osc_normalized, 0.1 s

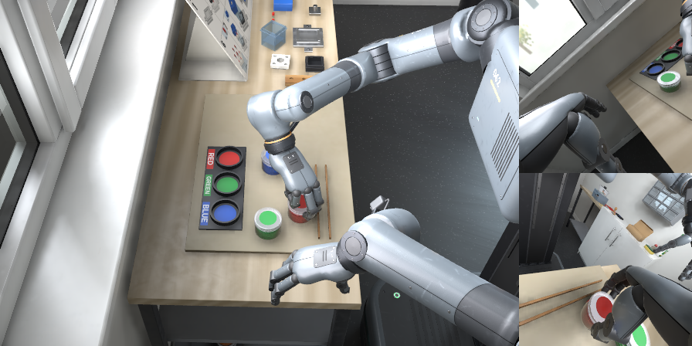R 467 -43 818, -2 1 -100, -52 85 2, 53, tips 16 12 124, 27 82 125, 6 82 124, -13 40 62. L 471 219 911, 1 0 -100, -100 9 -1, 96, tips 17 13 122, 29 -106 123, 6 -107 125, -18 -107 121. Camera 565 736 1818, -1 -65 -76, -100 1 0

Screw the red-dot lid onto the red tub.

[0.003, 0.002, -0.008, 0.001, 0.001, -0.312, 0.21, 0.000, 0.000, 0.000, 0.000, 0.000, 0.000, 0.000, 0.000, 0.000, 0.000, 0.001, -0.012, 0.000, -0.001, 0.000, 0.000, 0.000, 0.000, -1.00, 0.000, 0.000, 0.000, 0.000, 0.000, 0.000, 0.000, 0.000, 0.000, 0.000, 0.000, 0.000]
